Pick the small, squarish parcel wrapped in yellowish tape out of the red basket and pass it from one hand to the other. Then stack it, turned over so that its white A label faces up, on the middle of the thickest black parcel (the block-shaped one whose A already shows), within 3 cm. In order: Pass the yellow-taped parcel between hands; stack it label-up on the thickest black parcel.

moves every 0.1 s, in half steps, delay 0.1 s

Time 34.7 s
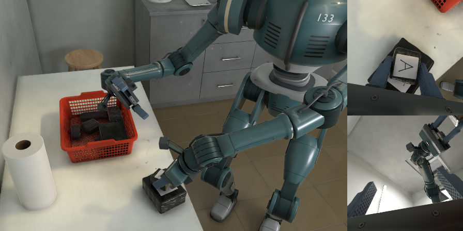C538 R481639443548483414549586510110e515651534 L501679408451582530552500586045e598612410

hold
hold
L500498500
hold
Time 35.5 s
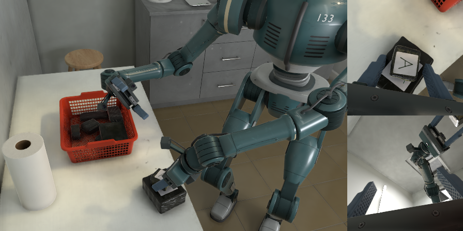C538 R481639443548483414549586510110e515651534 L502678407451582530552500586067e599611408

L523438487
L525430487500500500540
L525432487500500500540
L521444488502500499539
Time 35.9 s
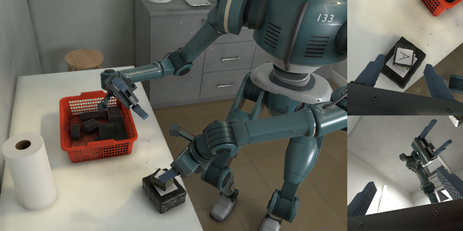C538 R481639443548483414549586510110e515651534 L507664404450582529552501586076e607603398

L514460491
L507476496
L504488499
hold
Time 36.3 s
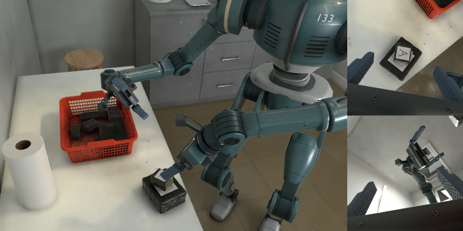C538 R481639443548483414549586510110e515651534 L510656403451582530552500586110e611598394

hold
hold
hold
hold
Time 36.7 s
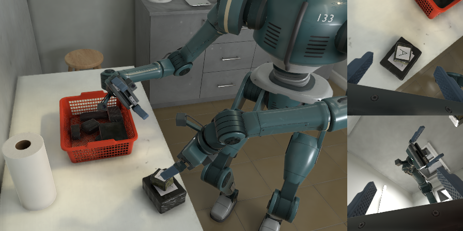C538 R481639443548483414549586510110e515651534 L510656402451582530552500586110e611597394

hold
hold
hold
hold
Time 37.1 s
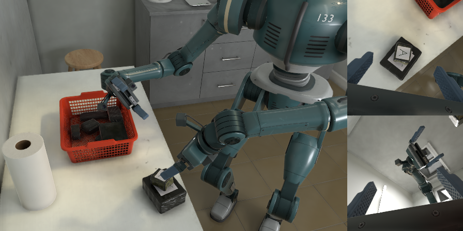C538 R481639443548483414549586510110e515651534 L510656402451582530552500586110e611597394

done
